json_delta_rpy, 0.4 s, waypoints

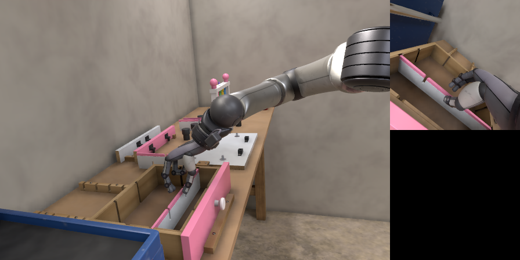R 315 -459 853, 23 4 -97, 47 -88 7, 19, tips 12 24 104, 19 56 106, 5 55 106, -9 34 55. Base. Camera 637 -6 1135, -63 -73 -27, -74 67 -10

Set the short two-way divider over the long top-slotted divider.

{"arm": {"position": {"x": -34.7, "y": -69.0, "z": 40.3}, "rotation": {"roll": 0.2, "pitch": 0.5, "yaw": -23.9}, "grip": 0.25, "thumb": {"thumb_x": 0.0, "thumb_y": -0.2, "thumb_z": 0.0}, "index": {"index_x": 0.0, "index_y": 0.1, "index_z": 0.0}, "middle": {"middle_x": 0.0, "middle_y": 0.1, "middle_z": 0.0}, "ring": {"ring_x": 0.0, "ring_y": -0.1, "ring_z": -0.3}}}
